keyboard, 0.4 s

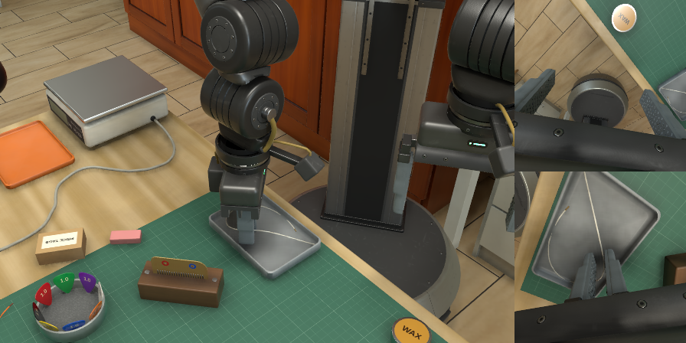R -21 557 567, 0 100 0, -12 0 -99, 13. L 214 437 473, 0 100 0, -97 0 26, 110. Camera 577, -1 63 78, 100 1 0

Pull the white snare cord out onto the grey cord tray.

R> r24
